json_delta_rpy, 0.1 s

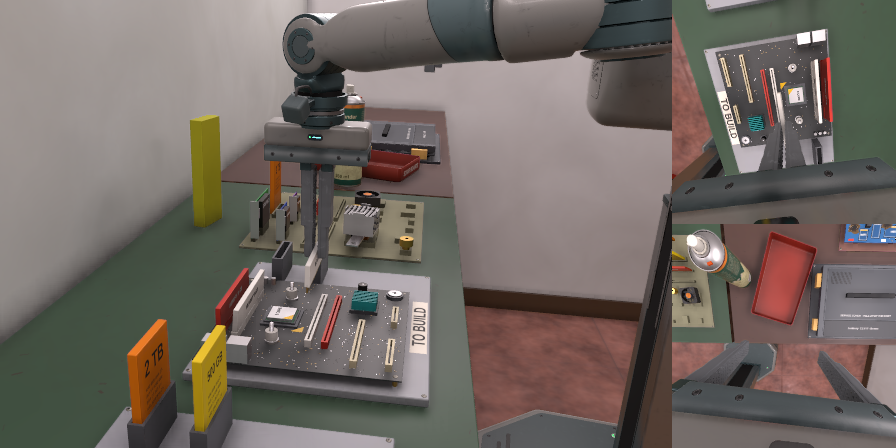R 474 -296 271, 0 0 -100, 0 -100 0, 128. L 498 583 103, 0 -1 -100, 99 13 0, 5. Base. Camera 265 1342 411, 25 -91 -33, -96 -27 3

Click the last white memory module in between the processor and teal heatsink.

{"left": {"position": {"x": -3.3, "y": 9.6, "z": -7.4}, "grip": 0.00}}
